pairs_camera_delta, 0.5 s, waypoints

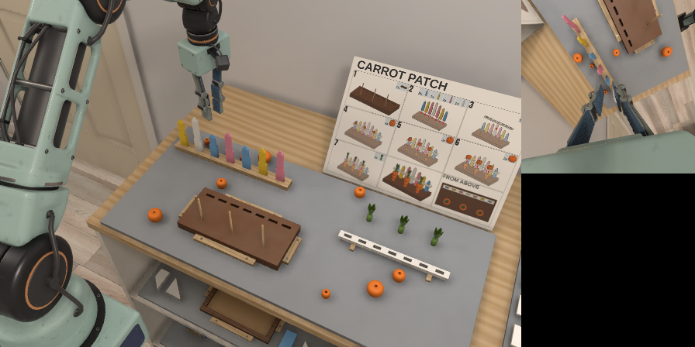R -113 -154 1108, 3 69 73, -68 54 -49, 23. Base. Camera 912, -3 -68 -73

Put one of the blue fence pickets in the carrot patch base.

position x=-8 y=+28 z=+65 rotation rx=-0.3 ry=-10.3 rz=-10.8
